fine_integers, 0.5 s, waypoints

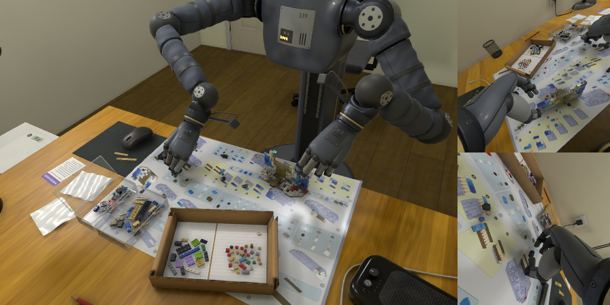R 635 -45 8, 24 -30 -92, 91 40 10, 14, tips 18 27 106, 17 67 108, 6 43 74, -10 40 66, -21 39 60. L 490 276 85, -1 -30 -95, -100 4 0, 31, tips 15 -24 125, 24 -70 125, 7 -70 125, -10 -40 66, -21 -39 59. Camera 1018 526 611, -56 -54 -64, -65 76 -7
63531,-4490,754,15277,23029,-1721,1372,1755,2665,10621,1716,6740,10779,644,4333,7403,-975,4012,6630,-2101,3927,5951,48991,27628,8544,20174,-20903,3110,3095,1492,-2375,12458,2353,-6974,12534,657,-6967,12519,-968,-3995,6595,-2110,-3949,5943

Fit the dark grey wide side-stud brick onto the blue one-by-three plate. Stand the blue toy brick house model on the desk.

63438,-4380,540,16155,24172,-192,1380,1750,2660,10621,1771,6744,10777,644,4339,7418,-977,4013,6635,-2167,3895,5967,48991,29615,7693,17906,-18563,6317,3078,1507,-2383,12459,2351,-6980,12532,659,-6960,12522,-975,-3993,6581,-2083,-3953,5947
